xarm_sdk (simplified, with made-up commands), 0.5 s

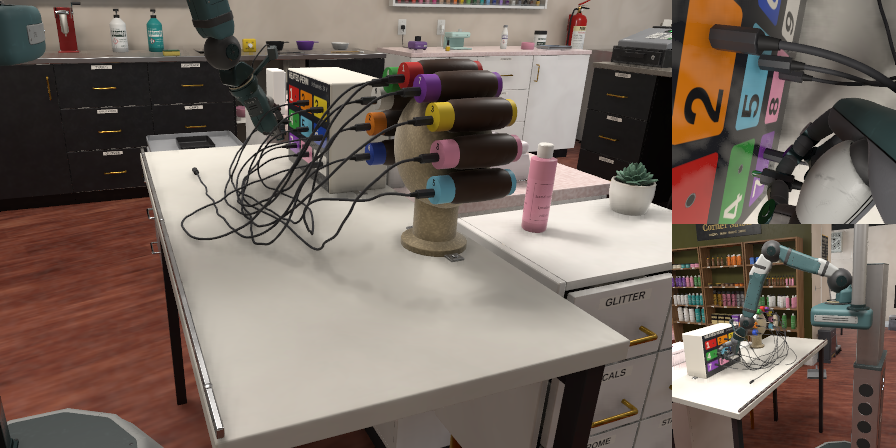R 619 245 107, 63 66 -40, 1 -52 -85, 2, tips 18 34 107, 19 55 109, 7 45 62. Camera 254 -1036 370, 34 87 -36, 93 -36 2
arm.set_servo_cartesian([619.2, 245.3, 107.1, -115.1, -19.7, -34.7])
arm.set_gripper_position(13)
arm.move_thumb(18.2, 33.7, 106.7)
arm.move_index(19.0, 55.1, 109.5)
arm.move_middle(6.6, 45.3, 62.1)

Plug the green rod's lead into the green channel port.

arm.set_servo_cartesian([622.9, 245.7, 107.2, -115.4, -19.3, -34.9])
arm.set_gripper_position(0)
arm.move_thumb(19.2, 45.7, 99.7)
arm.move_index(21.5, 40.0, 99.4)
arm.move_middle(6.6, 45.3, 62.0)
